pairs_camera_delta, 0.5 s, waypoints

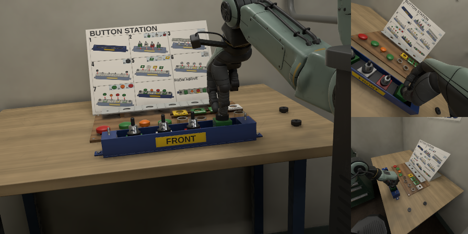R 112 -26 920, 7 95 29, -14 -28 95, 12, tips 20 40 149, 31 70 150, 8 71 151, -13 52 67. Base. Camera 331, -7 -95 -29

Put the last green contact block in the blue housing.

position x=+1 y=+9 z=+0 rotation rx=+1.8 ry=-0.2 rz=+0.1 grip=-12 thumb thumb_x=+0 thumb_y=+14 thumb_z=-4 index index_x=-1 index_y=-6 index_z=-2 middle middle_x=+0 middle_y=-9 middle_z=-4 ring ring_x=+0 ring_y=+0 ring_z=+0 | base forward=+0 left=+0 turn_left=+0.0
